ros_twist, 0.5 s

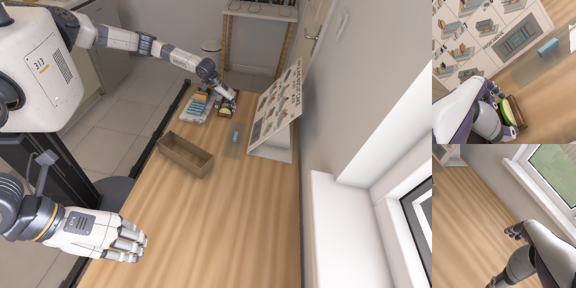R 369 -432 249, 0 0 -100, 100 0 0, 96, tips 15 -12 123, 21 106 124, 4 106 125, -13 107 122, -28 104 102. L 662 257 39, 0 0 -100, -96 27 0, 38, tips 15 -10 125, 15 -83 125, 6 -44 74, -10 -41 66, -22 -39 60. Base. Camera 562 -599 732, 5 67 -74, 100 -4 3

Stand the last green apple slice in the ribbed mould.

right_twist: {linear: {x: 0.000, y: 0.000, z: 0.000}, angular: {x: 0.00, y: 0.00, z: 0.00}}
right_gripper: {position: 0.096}
right_thumb: {thumb_x: 0.000, thumb_y: 0.000, thumb_z: 0.000}
right_index: {index_x: 0.000, index_y: 0.000, index_z: 0.000}
right_middle: {middle_x: 0.000, middle_y: 0.000, middle_z: 0.000}
right_ring: {ring_x: 0.000, ring_y: 0.000, ring_z: 0.000}
right_little: {little_x: 0.000, little_y: 0.000, little_z: 0.000}
left_twist: {linear: {x: -0.001, y: 0.000, z: -0.006}, angular: {x: 0.00, y: 0.00, z: 0.00}}
left_gripper: {position: 0.019}
left_thumb: {thumb_x: 0.001, thumb_y: -0.019, thumb_z: -0.003}
left_index: {index_x: 0.002, index_y: 0.022, index_z: -0.003}
left_middle: {middle_x: 0.000, middle_y: 0.000, middle_z: -0.007}
left_ring: {ring_x: 0.000, ring_y: 0.000, ring_z: -0.010}
left_little: {little_x: 0.002, little_y: -0.001, little_z: -0.007}
cmd_vel: {linear: {x: 0.000, y: 0.000}, angular: {z: 0.000}}
